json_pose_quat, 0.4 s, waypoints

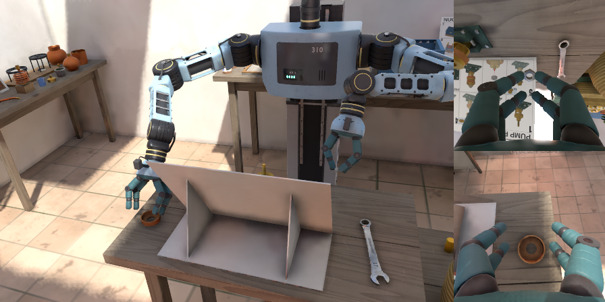R 644 -357 861, 64 -2 -77, -3 -100 0, 69, tips 19 -43 131, 19 42 131, -19 42 131, -19 -42 131. L 471 145 957, 56 -13 -82, 11 99 -8, 14, tips 19 15 131, 19 -15 131, -19 -12 130, -19 12 130. Base. Camera 1336 197 1503, -80 -34 -50, -34 94 -9
{"right": {"position": [0.644, -0.357, 0.861], "rotation": [0.005, 0.940, -0.015, 0.342], "gripper": 0.069, "thumb": [0.019, -0.043, 0.131], "index": [0.019, 0.042, 0.131], "middle": [-0.019, 0.042, 0.131], "ring": [-0.019, -0.042, 0.131]}, "left": {"position": [0.471, 0.145, 0.957], "rotation": [0.294, 0.041, 0.953, -0.057], "gripper": 0.014, "thumb": [0.019, 0.015, 0.131], "index": [0.019, -0.015, 0.131], "middle": [-0.019, -0.012, 0.130], "ring": [-0.019, 0.012, 0.130]}, "base": [0.000, 0.000, 0.000]}

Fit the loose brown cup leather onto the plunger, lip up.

{"right": {"position": [0.640, -0.361, 0.830]}, "left": {"position": [0.470, 0.146, 0.957], "rotation": [0.291, 0.042, 0.954, -0.054], "gripper": 0.000, "thumb": [0.019, 0.014, 0.131], "index": [0.018, -0.013, 0.130]}}
